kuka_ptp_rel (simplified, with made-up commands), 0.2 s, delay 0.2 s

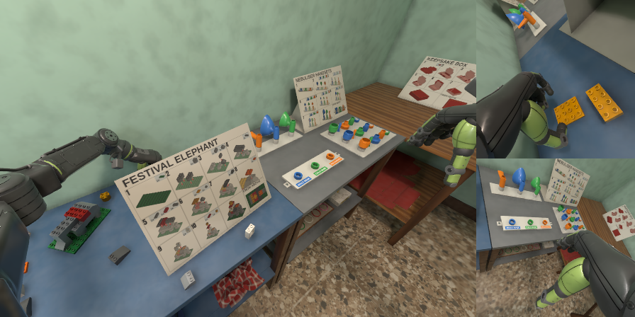R joints 91 67 -56 114 -102 96 -138, 452 -308 355, -1 0 -100, 100 1 -1, 96, tips 15 -12 123, 21 106 124, 4 106 125, -13 107 122, -28 104 102. L joints 72 52 -84 46 124 -59 -70, 582 418 54, 1 0 -100, -64 77 -1, 37, tips 15 -11 113, 15 -83 114, 6 -44 74, -10 -40 66, -22 -39 60. Torso joints 400. Base. Camera 107 14 598, 75 13 -65, 17 -99 0

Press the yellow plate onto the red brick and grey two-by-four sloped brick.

L: PTP_REL {A1 0.07, A2 0.13, A3 -0.05, A4 0.34, A5 -0.09, A6 0.08, A7 0.25}
L: GRIP(37.2)
